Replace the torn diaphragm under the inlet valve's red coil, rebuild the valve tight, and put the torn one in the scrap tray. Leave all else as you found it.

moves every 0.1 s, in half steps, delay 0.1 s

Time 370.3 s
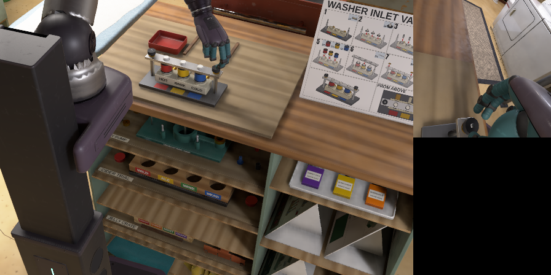C543 R515705554500600500557500418024t515527624i524566625m506565626r490540566l478539560e440595543

R489494529500414500500i500498500m500498499l501500500
R482506544500392500500t500499500i500499500m500499500
R477516555500382500500t500504499i500497499m500497499r500500499
R475520551500390500500t500500501i500499500m500500501r500500499
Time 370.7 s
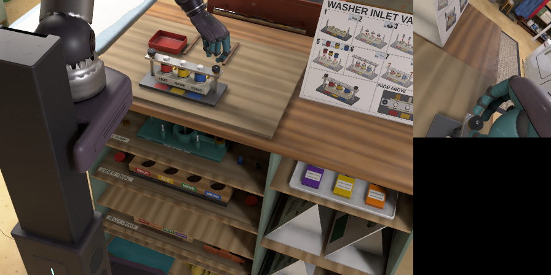C543 R513704559500600500588500453020t515528624i524564625m506563625r490540566l479539560e435589540

R478522546500400500500t500505499i500498499m500498499l500500499
R481526543501400498500t500499500i500501500m500501500r500500501l500501500
R481534546503390500500t500500501m500501500r500500501l500501500
R478542551502376501500t500499501l500500501e523528519
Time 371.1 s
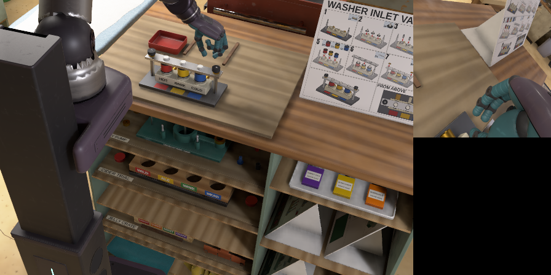C543 R510708567500600500600500509016t515531624i524562625m506562625r490540566l479539559e432588538

R477548555502362501500i500501501e541540525
R473552557500354500500l500499500e560552529
R473554557502350501500e578560530
R475552558502350501500e589568528
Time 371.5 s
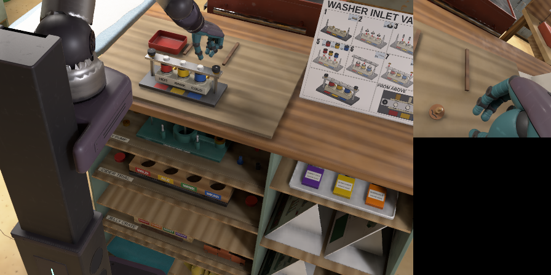C543 R506717578501600499560500580018t515530625i524564626m506563625r490540567l478539560e439595543

R475550554502358501500e588574525
R481542543500380503500e577568520
R486532529500408503500e559558514
R491520516500444503500
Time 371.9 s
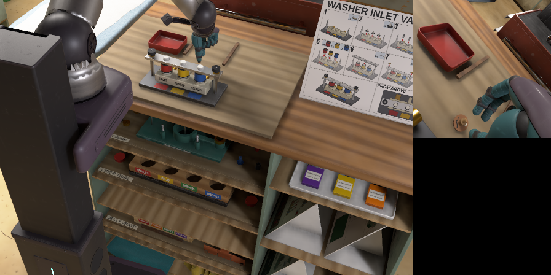C543 R502723585501600500501500600018t515530625i524564626m506563625r490540567l478539560e449603546

hold
R499502502502488501500
R500500500
hold
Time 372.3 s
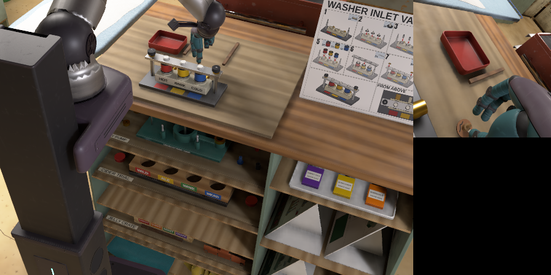C543 R501725587500600500482500598018t515530625i524564626m506563625r490540567l478539560e453607547

hold
R501512498
R500526497
R500538497
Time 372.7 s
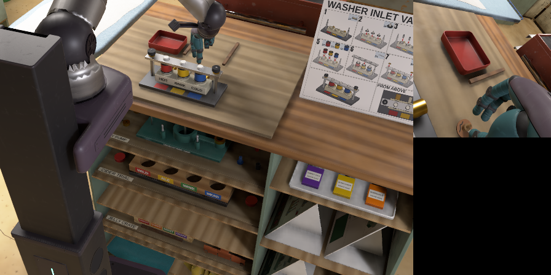C543 R502726587500600500482500598018t515530625i524564626m506563625r490540567l478539560e454608547

R500542497
R500536497
R500528497t500506500i500494500m500495500
hold
